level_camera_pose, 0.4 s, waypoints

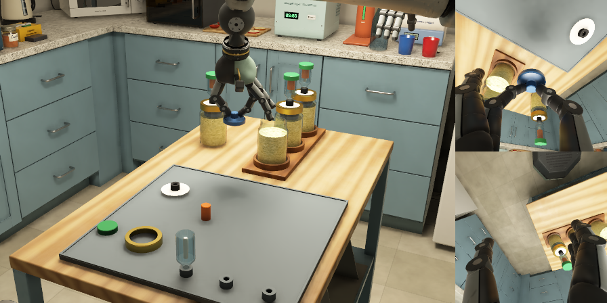R 470 283 1480, 0 100 0, -67 0 -74, 126, tips 0 -75 145, 23 74 147, 0 74 147, -23 74 147. L 21 426 1208, 0 97 24, -100 0 -1, 14, tips 0 17 145, 23 -82 143, 0 -15 147, -23 -90 139. Base. Camera 615, 0 40 92, 100 -1 0
R618571620500600500433500426126t500500500i500500500m500500500r500500500 L505606552500597524400500499014t500500500i500500500m500500500r500500500 B500500500

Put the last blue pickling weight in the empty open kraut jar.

R617571620500600500433500426126 L524607567501597525400500503000t500494498m500508497r500498500
